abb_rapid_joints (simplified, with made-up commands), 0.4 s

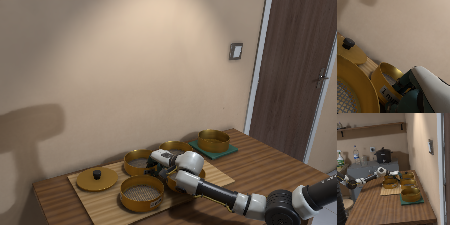R joints 39 4 64 -34 -39 41, 718 -338 38, 45 -22 -87, 78 -39 50, 7, tips 15 33 124, 21 56 127, 4 55 125, -12 53 122, -28 68 110. Torso joints 278. Base. Camera 356 546 654, 30 -88 -36, -94 -34 6
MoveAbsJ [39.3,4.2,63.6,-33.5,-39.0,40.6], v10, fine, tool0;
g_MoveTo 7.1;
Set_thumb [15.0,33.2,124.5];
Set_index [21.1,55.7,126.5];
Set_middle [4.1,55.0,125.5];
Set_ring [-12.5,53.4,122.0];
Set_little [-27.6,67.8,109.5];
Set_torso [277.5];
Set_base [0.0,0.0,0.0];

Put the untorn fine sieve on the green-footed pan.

g_MoveTo 0.0;
Set_thumb [16.0,43.5,120.7];
Set_index [20.1,47.8,123.1];
Set_middle [4.1,53.4,124.0];
Set_ring [-12.5,49.9,122.0];
Set_little [-27.7,66.8,109.5];
